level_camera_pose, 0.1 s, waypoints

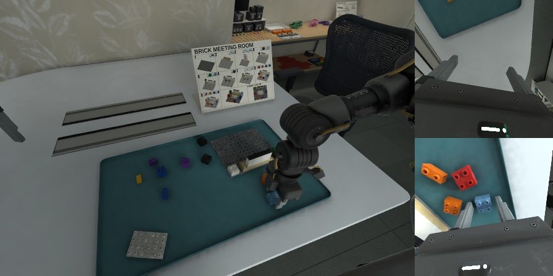R 213 554 300, 0 100 0, 20 0 -98, 50. L -409 274 225, 0 100 0, -19 0 -98, 110. Base. Camera 581, 0 70 71, 100 0 0
R553638325500600500520500402050 L398569306500600500481500402110 B500500500

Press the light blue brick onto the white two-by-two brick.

R553639325500600500519500402050 L398569306500600500480500402110
